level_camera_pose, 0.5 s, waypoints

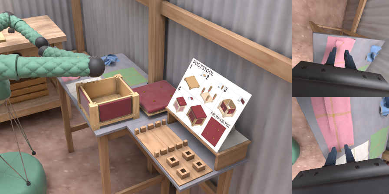R -546 1052 1984, 46 85 25, 74 -53 41, 26. L -619 1058 2156, 46 85 26, 74 -53 41, 26. Base. Camera 1103, 0 53 85, 100 -1 0
R364763746546585525574447541026 L345764789546585526574447541026 B500500500

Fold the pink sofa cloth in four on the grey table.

R366761748527595515584469546012 L350763789526595514584470546012
